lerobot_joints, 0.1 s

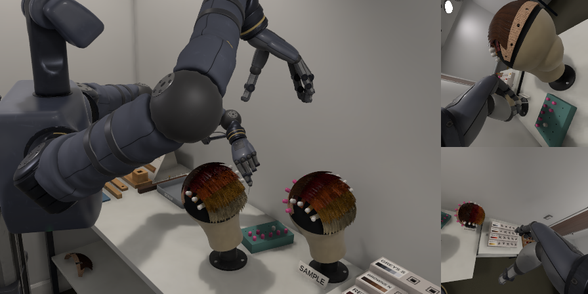R joints 130 40 -84 100 94 -97 60, 487 -148 619, 0 0 -100, 100 0 0, 96, tips 15 -12 123, 21 106 124, 4 106 125, -13 107 122, -28 104 102. L joints 72 59 -86 71 141 -64 -120, 580 300 215, 38 -29 -88, 26 95 -20, 0, tips 15 -36 124, 16 -57 126, 6 -44 64, -10 -41 57, -22 -41 51. Torso joints 755. Base. Camera 189 -1001 849, 20 91 -36, 98 -21 3
{"right_j1.pos": 130.3, "right_j2.pos": 39.7, "right_j3.pos": -84.2, "right_j4.pos": 99.7, "right_j5.pos": 93.9, "right_j6.pos": -97.4, "right_j7.pos": 60.5, "right_grip.pos": 100, "right_thumb_x.pos": 14.9, "right_thumb_y.pos": -12.0, "right_thumb_z.pos": 123.1, "right_index_x.pos": 21.1, "right_index_y.pos": 105.6, "right_index_z.pos": 124.2, "right_middle_x.pos": 3.9, "right_middle_y.pos": 106.3, "right_middle_z.pos": 125.3, "right_ring_x.pos": -12.5, "right_ring_y.pos": 106.7, "right_ring_z.pos": 121.6, "right_little_x.pos": -28.1, "right_little_y.pos": 104.4, "right_little_z.pos": 102.2, "left_j1.pos": 71.7, "left_j2.pos": 58.9, "left_j3.pos": -85.5, "left_j4.pos": 71.1, "left_j5.pos": 141.3, "left_j6.pos": -63.7, "left_j7.pos": -120.0, "left_grip.pos": 0, "left_thumb_x.pos": 15.0, "left_thumb_y.pos": -36.0, "left_thumb_z.pos": 123.9, "left_index_x.pos": 16.3, "left_index_y.pos": -57.5, "left_index_z.pos": 125.6, "left_middle_x.pos": 6.5, "left_middle_y.pos": -43.9, "left_middle_z.pos": 63.5, "left_ring_x.pos": -9.8, "left_ring_y.pos": -41.3, "left_ring_z.pos": 56.7, "left_little_x.pos": -21.9, "left_little_y.pos": -40.9, "left_little_z.pos": 51.3, "t1.pos": 754.8, "forward.pos": 0.0, "left.pos": 0.0, "turn_left.pos": 0.0}

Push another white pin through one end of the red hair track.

{"right_j1.pos": 130.3, "right_j2.pos": 39.7, "right_j3.pos": -84.2, "right_j4.pos": 99.8, "right_j5.pos": 93.9, "right_j6.pos": -97.4, "right_j7.pos": 60.5, "right_grip.pos": 100, "right_thumb_x.pos": 14.9, "right_thumb_y.pos": -12.0, "right_thumb_z.pos": 123.1, "right_index_x.pos": 21.1, "right_index_y.pos": 105.6, "right_index_z.pos": 124.3, "right_middle_x.pos": 3.9, "right_middle_y.pos": 106.3, "right_middle_z.pos": 125.3, "right_ring_x.pos": -12.6, "right_ring_y.pos": 106.7, "right_ring_z.pos": 121.6, "right_little_x.pos": -28.2, "right_little_y.pos": 104.3, "right_little_z.pos": 102.2, "left_j1.pos": 74.3, "left_j2.pos": 61.8, "left_j3.pos": -83.5, "left_j4.pos": 74.4, "left_j5.pos": 144.8, "left_j6.pos": -68.9, "left_j7.pos": -112.7, "left_grip.pos": 0, "left_thumb_x.pos": 16.4, "left_thumb_y.pos": -49.5, "left_thumb_z.pos": 119.1, "left_index_x.pos": 18.3, "left_index_y.pos": -43.7, "left_index_z.pos": 120.3, "left_middle_x.pos": 6.5, "left_middle_y.pos": -44.8, "left_middle_z.pos": 62.9, "left_ring_x.pos": -9.9, "left_ring_y.pos": -42.2, "left_ring_z.pos": 56.0, "left_little_x.pos": -21.8, "left_little_y.pos": -41.8, "left_little_z.pos": 50.6, "t1.pos": 755.2, "forward.pos": 0.0, "left.pos": 0.0, "turn_left.pos": 0.0}
